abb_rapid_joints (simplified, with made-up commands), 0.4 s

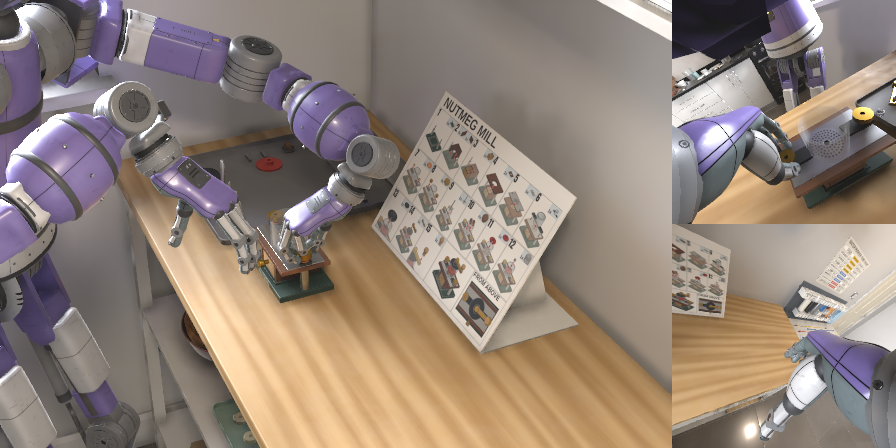R joints 89 50 -61 124 -122 96 -116, 457 -154 315, 0 0 -100, 100 0 0, 96, tips 15 -12 123, 21 106 124, 4 106 125, -13 107 122. L joints 82 30 -84 56 109 -99 -110, 445 189 90, -11 11 -99, 74 67 -1, 22, tips 23 -29 124, 24 -67 125, 5 -65 125, -10 -41 56. Torso joints 516. Base. Camera 1050 -1219 1120, -31 79 -54, 93 36 0
T_ROB_R: MoveAbsJ [89.0,50.3,-61.0,123.9,-122.4,95.6,-116.4], v10, fine, tool0;
T_ROB_R: g_MoveTo 96.0;
T_ROB_R: Set_thumb [14.9,-12.0,123.1];
T_ROB_R: Set_index [21.1,105.7,124.2];
T_ROB_R: Set_middle [3.9,106.3,125.3];
T_ROB_R: Set_ring [-12.5,106.7,121.6];
T_ROB_L: MoveAbsJ [82.3,30.3,-83.8,56.1,109.1,-98.5,-109.7], v10, fine, tool0;
T_ROB_L: g_MoveTo 22.5;
T_ROB_L: Set_thumb [22.6,-28.6,124.3];
T_ROB_L: Set_index [24.4,-67.1,125.3];
T_ROB_L: Set_middle [4.9,-65.1,125.3];
T_ROB_L: Set_ring [-10.1,-41.5,56.4];
Set_torso [515.9];
Set_base [0.0,0.0,0.0];

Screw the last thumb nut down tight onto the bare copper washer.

T_ROB_L: MoveAbsJ [82.3,30.2,-83.8,56.1,109.1,-98.5,-109.7], v10, fine, tool0;
T_ROB_L: g_MoveTo 31.4;
T_ROB_L: Set_thumb [16.0,-23.0,124.3];
T_ROB_L: Set_index [23.3,-69.5,125.3];
T_ROB_L: Set_middle [5.9,-70.1,125.3];
T_ROB_L: Set_ring [-10.1,-40.1,64.2];
Set_base [0.0,-0.1,0.0];
